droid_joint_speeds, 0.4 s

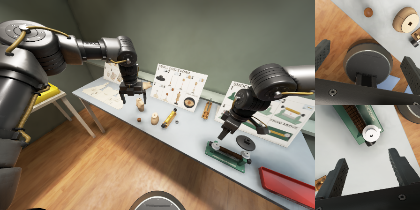R joints 118 48 -119 131 -73 10 127, 410 -315 953, 0 0 -100, -68 73 0, 64. L joints 112 13 -113 82 -75 24 158, 584 142 990, 0 0 -100, 0 -100 0, 110. Torso joints 698. Base. Camera 132 2 1398, 72 1 -69, 2 -100 0

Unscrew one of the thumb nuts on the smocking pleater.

[0.01, 0.05, -0.01, 0.04, -0.01, -0.01, -0.40, 0.42, 0.00, 0.01, 0.00, 0.01, 0.00, 0.00, 0.00, 0.00, 0.002, 0.000, 0.000, 0.000]
